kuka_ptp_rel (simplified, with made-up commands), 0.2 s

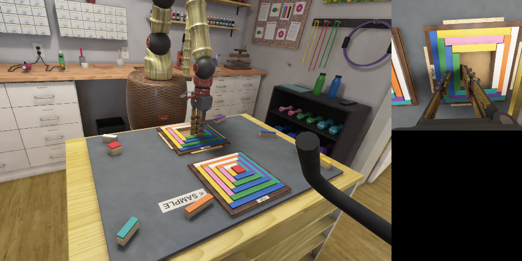R joints -10 13 43 98 1 27 -90, 506 88 918, -1 1 -100, -99 -17 1, 33. Torso joints 309. Base. Camera 1253 -233 1322, -83 34 -44, 34 94 9

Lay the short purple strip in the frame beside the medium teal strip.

PTP_REL {A1 -0.16, A2 -0.67, A3 0.10, A4 0.56, A5 0.17, A6 -0.43, A7 -0.23}
GRIP(64.6)
